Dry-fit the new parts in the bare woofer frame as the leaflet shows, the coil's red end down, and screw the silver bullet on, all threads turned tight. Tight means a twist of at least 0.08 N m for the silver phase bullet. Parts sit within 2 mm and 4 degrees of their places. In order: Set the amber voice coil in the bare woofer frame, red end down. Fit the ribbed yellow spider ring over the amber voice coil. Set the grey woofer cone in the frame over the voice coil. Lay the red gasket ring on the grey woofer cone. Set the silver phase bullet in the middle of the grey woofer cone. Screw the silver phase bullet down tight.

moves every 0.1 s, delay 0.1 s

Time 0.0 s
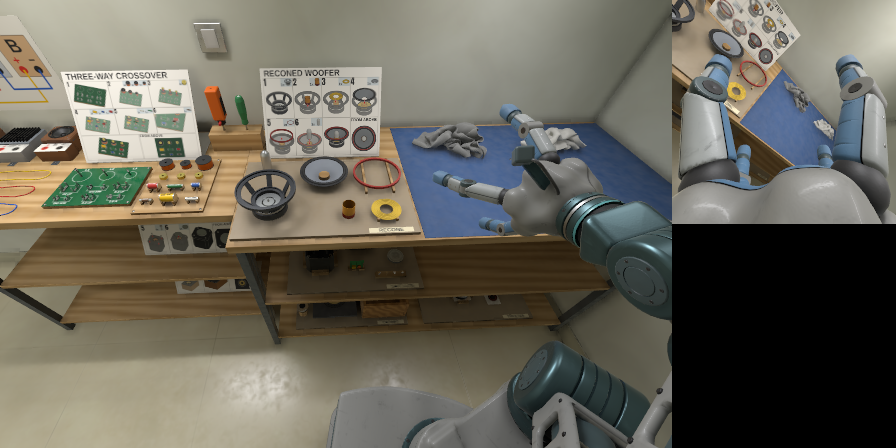C549 R567576346491536593599498511161t500407658i593500658m500593658r407500658e546581233

hold
B500500503
B500500512
B500500525
R499500500 B500500538
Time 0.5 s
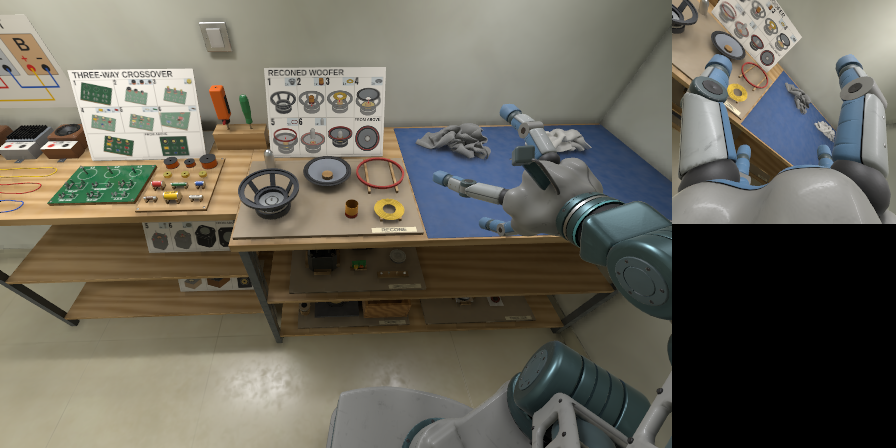C549 R567576346491536593599498511161t500407658i593500658m500593658r407500658e546581233

B500500548
B500500557
B500500564
R499500500 B500500570
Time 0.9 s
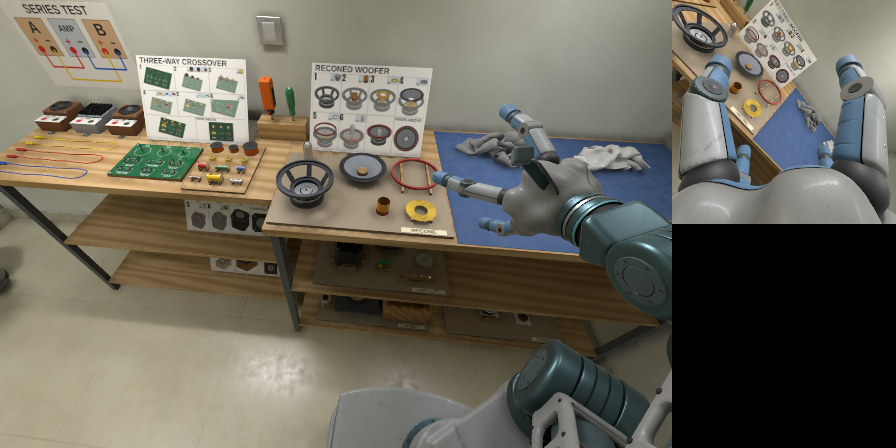C549 R567576346491536593599498511161t500407658i593500658m500593658r407500658e546582233

B500500573
B500500575
B500500575
B500500572
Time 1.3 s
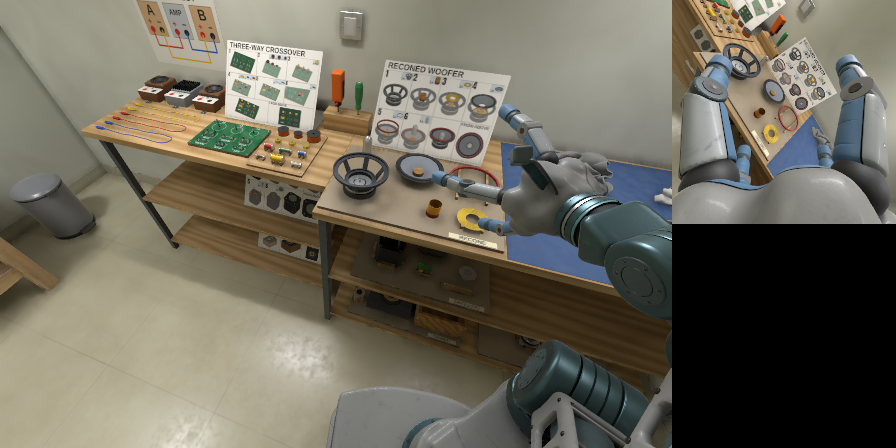C549 R567576346491536593599498511161t500407658i593500658m500593658r407500658e546582233

B500500568
B500500561
B500500553
B500500543
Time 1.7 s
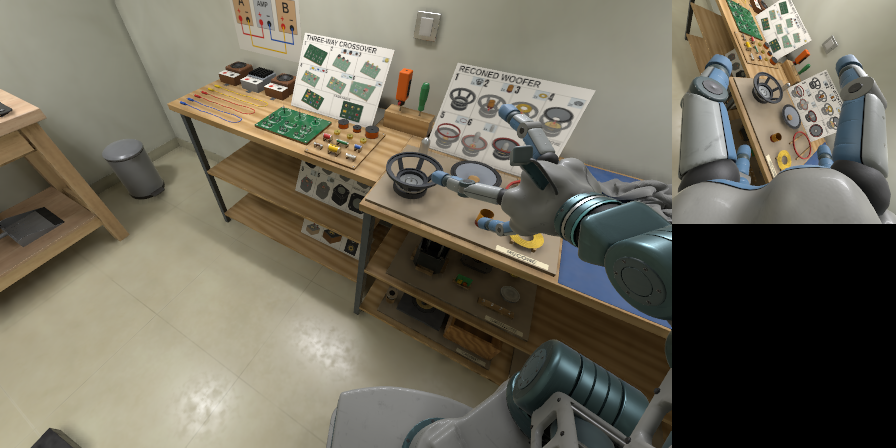C549 R567576346491536593599498511161t500407658i593500658m500593658r407500658e546582233

R501500500 B500500532
B500500520
R501500500 B500500508
R501500500 B505500497
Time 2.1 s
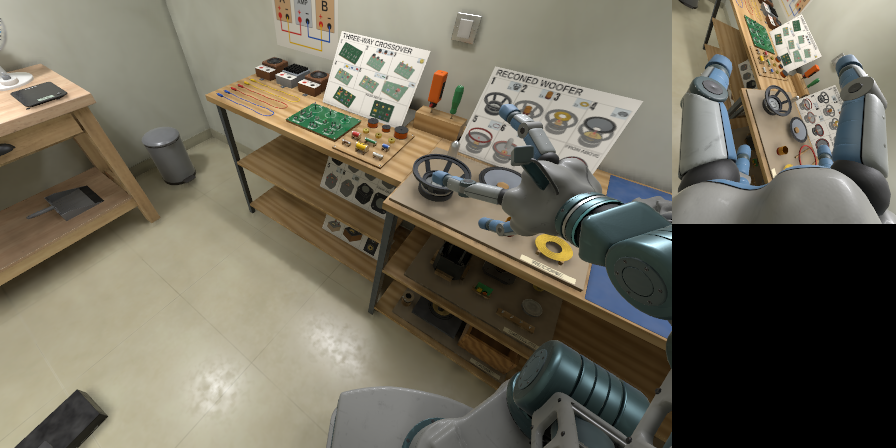C549 R567576346491536593599498511161t500407658i593500658m500593658r407500658e546582233

B515500486
B527499476
B537499467
R501500501 B545498461
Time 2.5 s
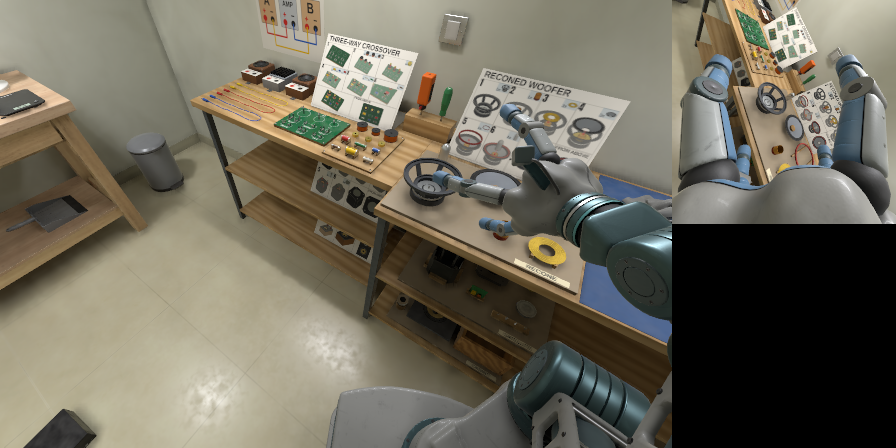C549 R567576346491536593599498511161t500407658i593500658m500593658r407500658e546582233

B553498455
B559497450
B562497447
B564497446
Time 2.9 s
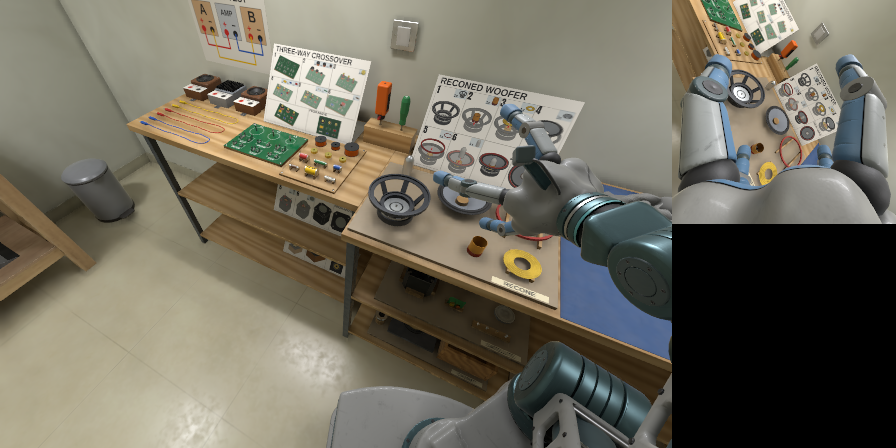C549 R568576346491536593599498511161t500407658i593500658m500593658r407500658e546581232

R501500500 B563497448
B560497449
B556497453
B549498459
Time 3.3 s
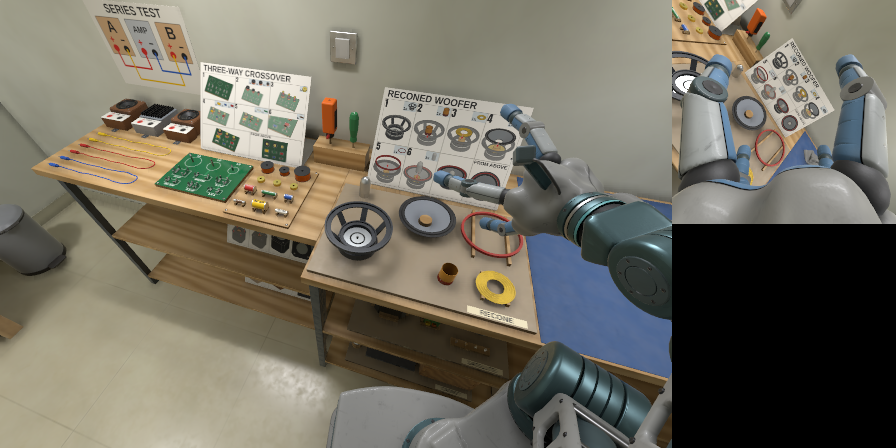C549 R568576346491536593599498511161t500407658i593500658m500593658r407500658e546581232

B540498467
B530499476
B519499485
R498500499 B508500494
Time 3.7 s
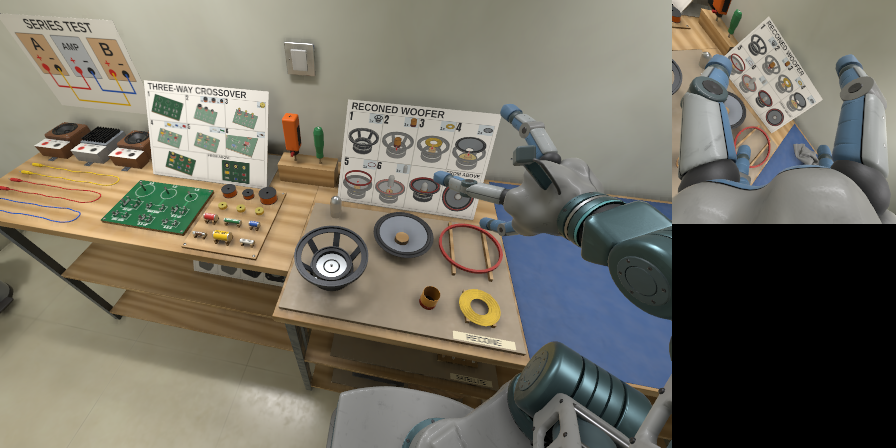C549 R568577346490536593599498511161t500407658i593500658m500593658r407500658e546581232

hold
hold
hold
hold
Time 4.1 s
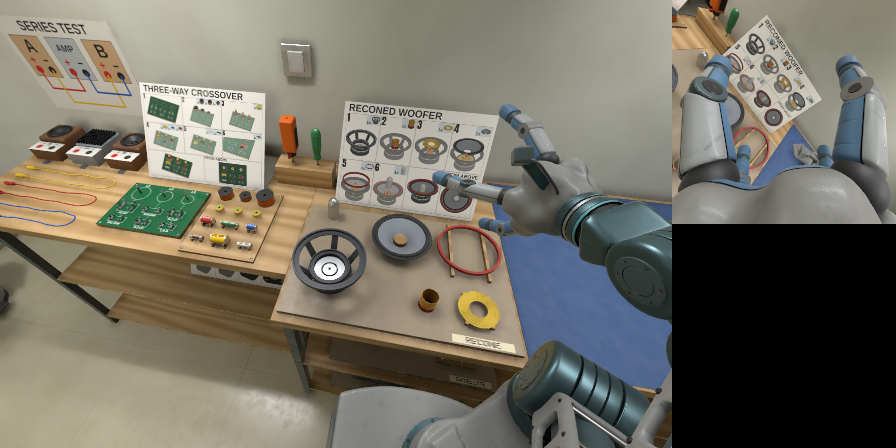C549 R567577346491536593599498511161t500407658i593500658m500593658r407500658e546582233

hold
R498512497494499501500t500504500i496500500m500496500r504500500 B500500500
R496525494488497501500t500512500i488500500m500488500r512500500
R494532493485497502500t500512500
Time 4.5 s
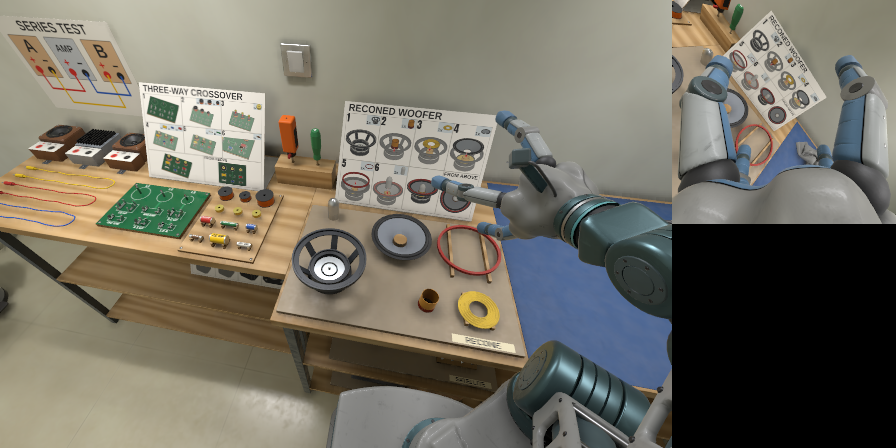C549 R566582345488544589599500513158t500412658i589500658m500589658r411500658e548580232

R494535492483497502500t500511499i489500499m500489499r511500499
R493536492482496502500t500511499i490500499m500490499r510500499
R493536492482495502500t500512500i489500500m500489500r511500500
R493537492482496502500t500513500i488500500m500488500r512500500
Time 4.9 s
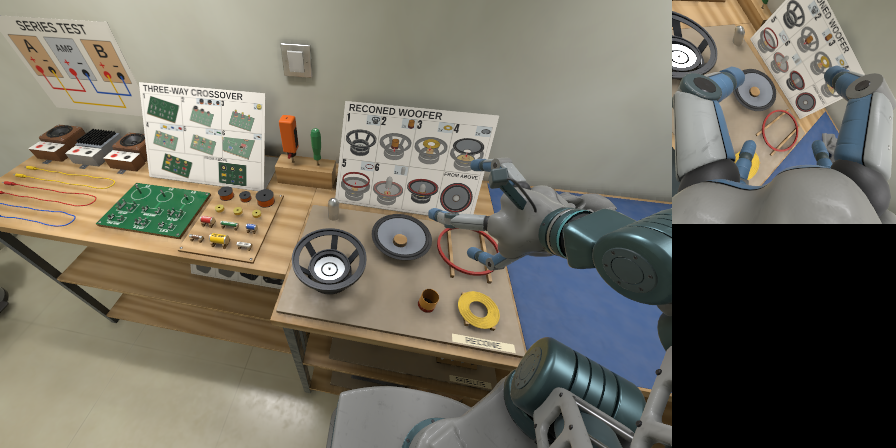C549 R563598341482564575598507518128t500428657i575500657m500575657r425500657e551576234

R493536493482496502500t500513500i488500500m500488500r512500500
R494536493482497501500t500512500i488500500m500488500r512500500
R494535493483498499500t500512500i488500500m500488500r512500500
R493533493483498497500t500512500i488500500m500488500r512500500
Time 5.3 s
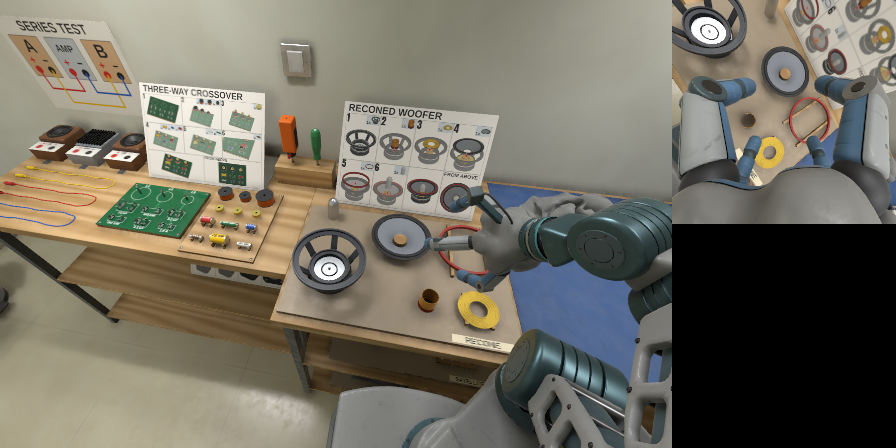C549 R560614337478581555597513520098t500444657i560500658m500560658r440500658e554572240

R493530493483498496500t500505500i488500500m500488500r512500500
R495523495487499496500t500505500i495500500m500495500r505500500
R496515497491499497500i495500500m500495500r505500500e512497502
R497511497493500497500t500504499i494500499m500494499r506500499e544495492
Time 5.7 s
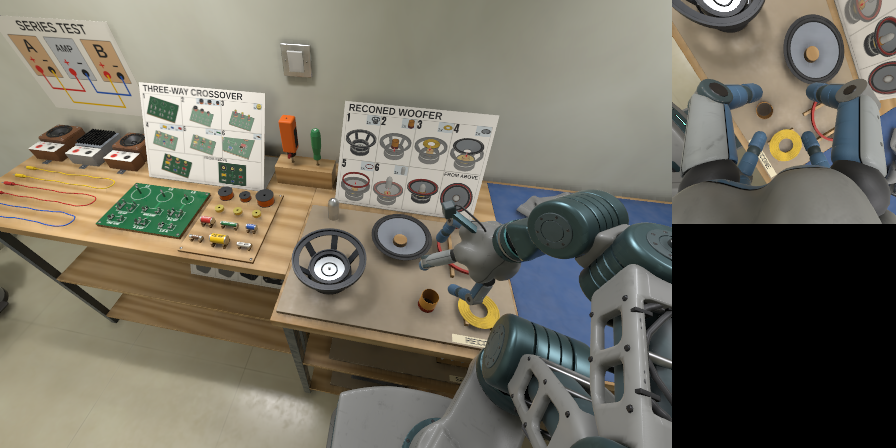C549 R558625334481591537597512519081t500451657i551500658m500551658r449500658e556569244

R498511497493500496500t500513497i479500495m500479495r521500495e559493494
R498513497492500496500t500504499i493500499m500493499r507500499e555491504
R495518496490500494500t500497501i504500501m500503501r496500501e547488519
R495523495487499492500e533484531
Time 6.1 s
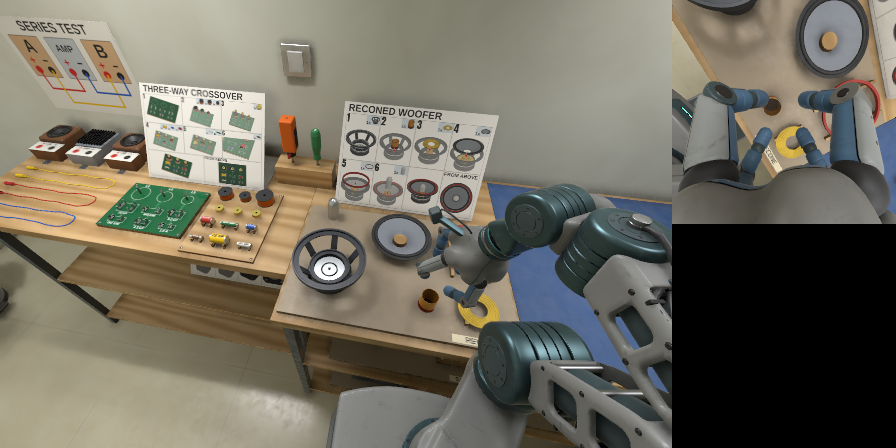C549 R557631333486596525598509518065t500457656i541500656m500541656r459500656e578565246

R494524495486499491500e516481538
R494523496486499491500e504481540
R496518497488500493500i501500500r499500500e498483537
R498512499491500495500m500501500e496487530
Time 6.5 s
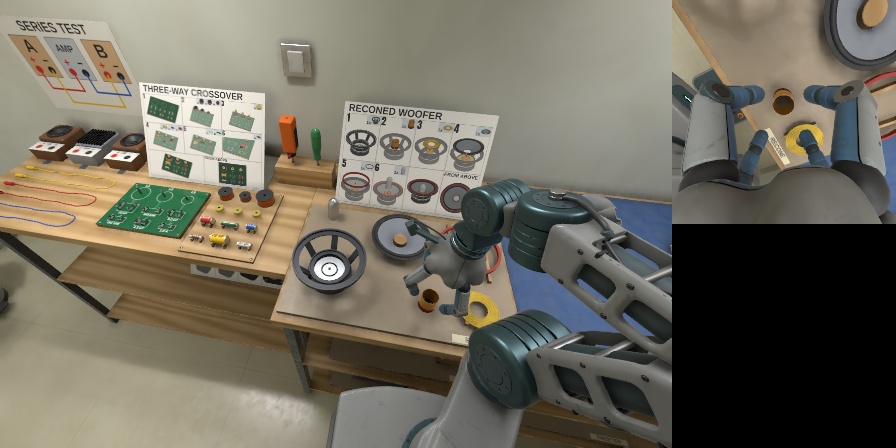C549 R555641330498600504598502518075t500453657i547500657m500546657r453500657e582556263

R499507500495500497500e498492518
R500506500e501496508
R500504500e503498502
Re503498501
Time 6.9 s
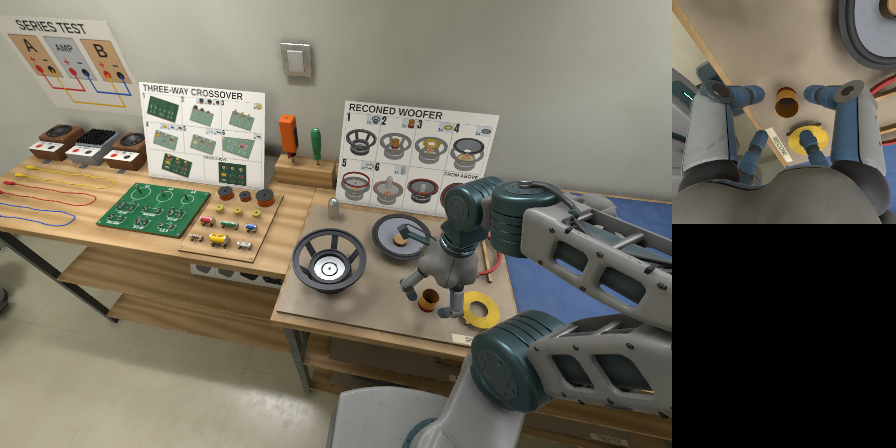C549 R555644330500600500598500518075t500453657i548500657m500547657r452500657e581554268

hold
hold
R500501500t500501500i499500500m500499500r501500500
R501506501t500512500i488500500m500488500r512500500
R501511503
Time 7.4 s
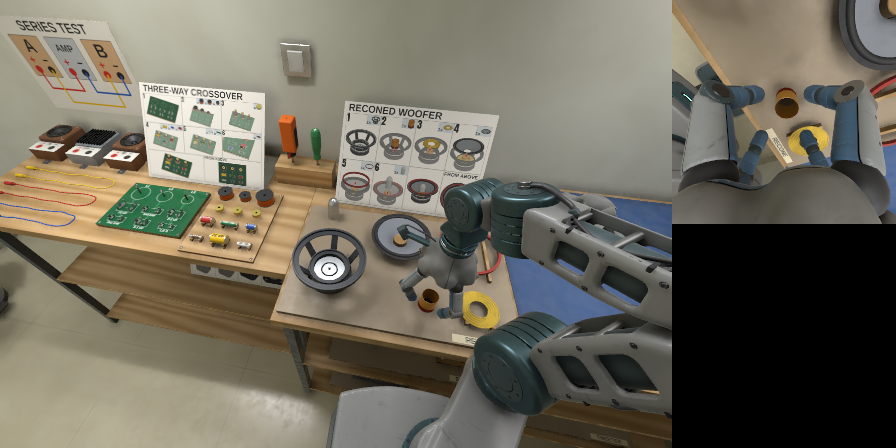C549 R555644330500600500598500518074t500454657i547500657m500547657r453500657e581554269

R501513503t500512500i488500500m500488500r512500500e499495510
R500513502t500512500i488500500m500488500r512500500e501495509
R501510501t500502500i498500500m500498500r502500500e501497506
R500506500t500504499i493500498m500493498r507500498e501499504
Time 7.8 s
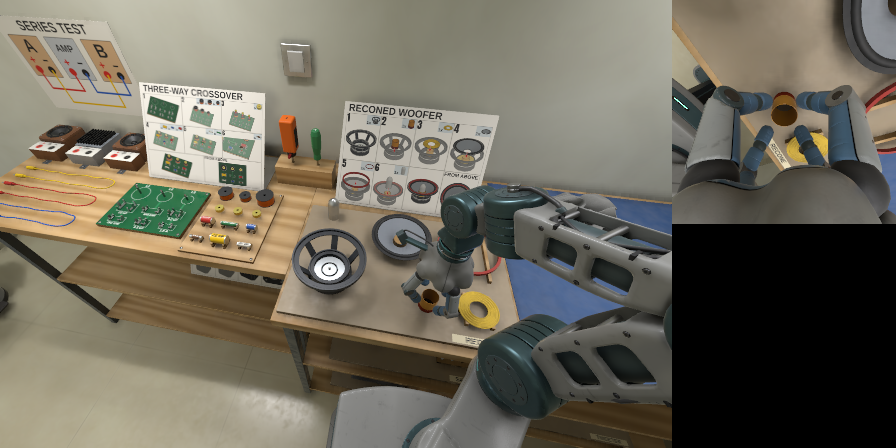C549 R555650331500600499598500518042t500470657i532500657m500531657r468500657e581552273

R500503500t500504500i495500500m500495500r505500500
R500501500t500504500i496500500m500496500r504500500
Rt500500501i497500501m500500501r503500501
Rt500502499i498500499m500497499r503500499
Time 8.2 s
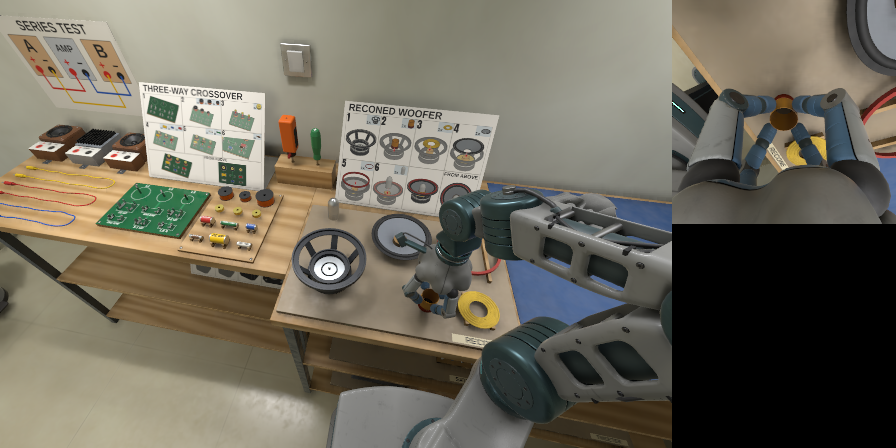C549 R555651331500600500598500518037t500472658i528500657m500528658r472500658e581552274

Rt500505498i493500497m500491497r508500497
Rt500509496i488500494m500486494r513500494
R500498500
R498487501
R495474502t500507497e508499494
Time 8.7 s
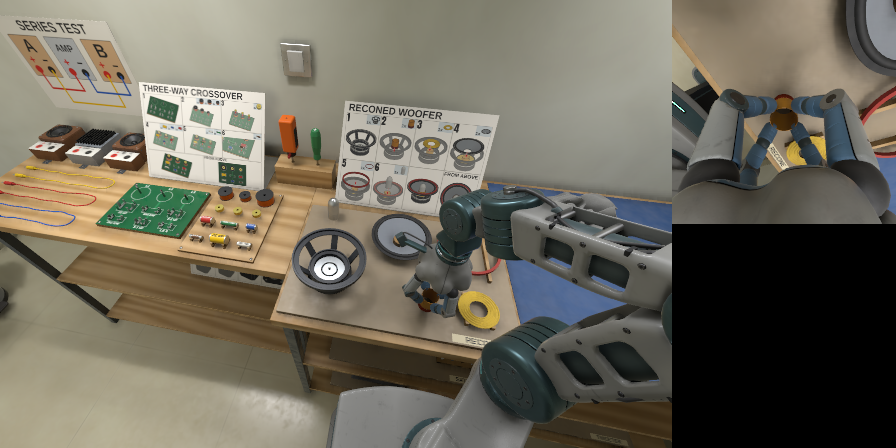C549 R555649331500600500598500518034t500474657i526500656m500527657r473500657e581552272

R491463503500499500500e509499495
R487457504500498500500
R477459508500496500500
R467466512499492500500
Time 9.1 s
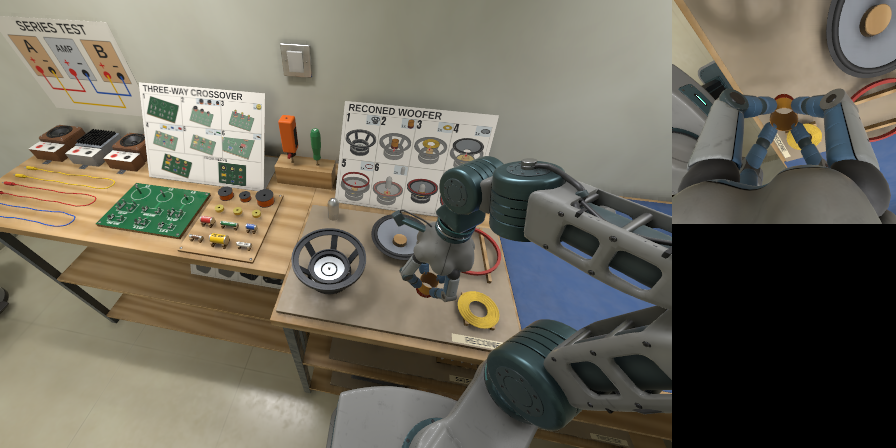C549 R548632334500600501598500521034t500474657i526500656m500527657r473500657e584552272

R459478515499489500500
R454490517499486500500
R451497517500485500500
R450499517500485500500
